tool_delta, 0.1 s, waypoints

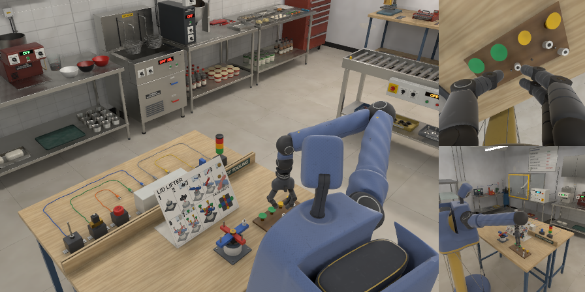R 301 1269 1459, 2 100 2, 99 -3 17, 32, tips 0 -28 176, 15 26 178, -15 27 178. Base. Camera 1372, 0 53 85, 100 1 0

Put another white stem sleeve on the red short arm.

R501517522498498502501t500500500i500500500m500501500 B500500500
